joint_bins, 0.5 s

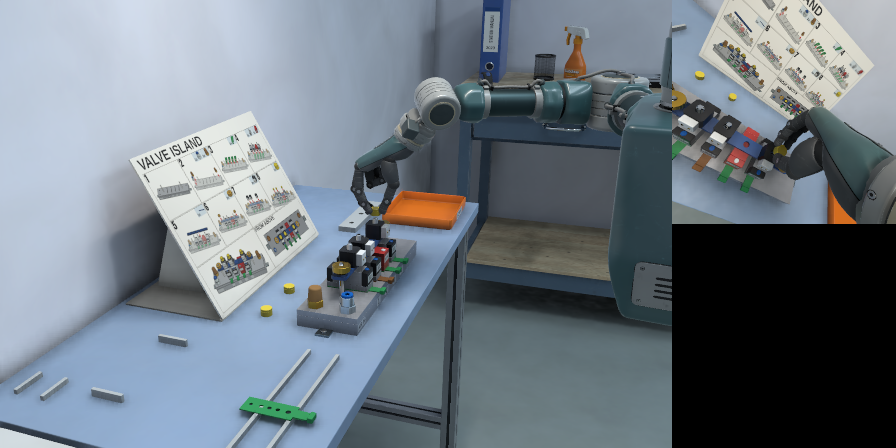R joints 82 74 -82 108 68 -59 35, 555 -299 132, 1 1 -100, 100 9 1, 10, tips 15 33 124, 24 56 125, 6 60 125, -10 42 56, -22 41 51. Torso joints 633. Base. Camera 51 859 556, 42 -84 -34, -89 -45 -1

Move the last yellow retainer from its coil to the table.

131 123 130 125 130 123 127 0 128 123 130 128 131 129 128 130 129 128 129 128 128 128 128 128 128 128 128
